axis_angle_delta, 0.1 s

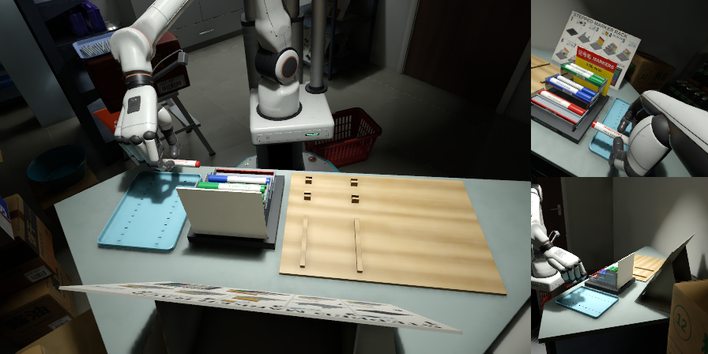R 504 -288 69, 12 24 -96, 98 -16 8, 1, tips 25 49 155, 26 81 157, 9 61 95, -14 57 85, -30 57 77. Base. Camera 1128 -48 593, -73 -2 -69, 4 100 -7

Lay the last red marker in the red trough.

position: 0.8 5.3 1.4; rotation: -0.14 -0.99 0.00 9.4; gripper: 0.0; thumb: 0.0 0.3 -0.2; index: 0.1 -0.3 -0.2; middle: 0.0 0.0 -0.3; ring: 0.0 0.0 -0.2; little: 0.0 0.1 -0.2
base: 0.0 0.0 0.0
